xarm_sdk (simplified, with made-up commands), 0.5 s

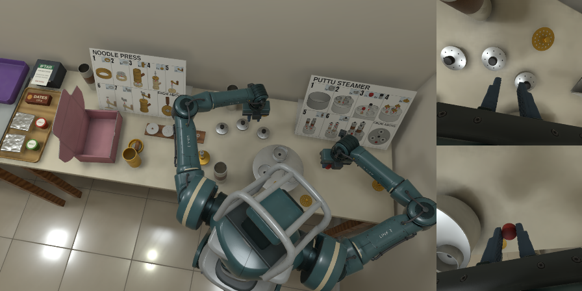R 444 -162 140, 0 0 -100, 40 -92 -1, 24. L 524 198 102, 0 -1 -100, 44 -90 1, 30. Base. Camera -130 48 1395, 34 17 -93, 44 -90 0
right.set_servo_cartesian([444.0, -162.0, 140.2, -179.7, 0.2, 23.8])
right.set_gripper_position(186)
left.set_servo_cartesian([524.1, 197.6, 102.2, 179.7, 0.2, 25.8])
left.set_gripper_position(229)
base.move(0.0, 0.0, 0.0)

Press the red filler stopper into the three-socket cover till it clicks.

right.set_servo_cartesian([443.8, -162.8, 140.2, -179.6, 0.1, 23.7])
right.set_gripper_position(3)
left.set_servo_cartesian([523.9, 196.9, 102.5, 179.7, 0.1, 25.8])
base.move(0.0, 0.7, -8.7)
